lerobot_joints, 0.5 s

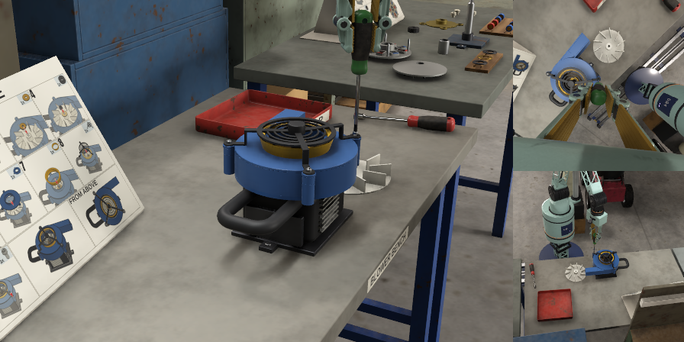R joints 7 16 117 0 47 76, 619 -79 317, 0 -1 -100, -99 -11 0, 30. Torso joints 104. Base. Camera 817 1107 603, -3 -92 -40, -100 3 0
{"j1.pos": 7.5, "j2.pos": 15.8, "j3.pos": 117.4, "j4.pos": -0.4, "j5.pos": 46.6, "j6.pos": 76.4, "grip.pos": 17, "t1.pos": 103.7, "forward.pos": 0.0, "left.pos": 0.0, "turn_left.pos": 0.0}

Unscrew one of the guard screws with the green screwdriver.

{"j1.pos": 7.7, "j2.pos": 15.8, "j3.pos": 117.4, "j4.pos": 0.2, "j5.pos": 46.8, "j6.pos": 28.4, "grip.pos": 0, "t1.pos": 103.7, "forward.pos": 0.0, "left.pos": 0.1, "turn_left.pos": 0.0}
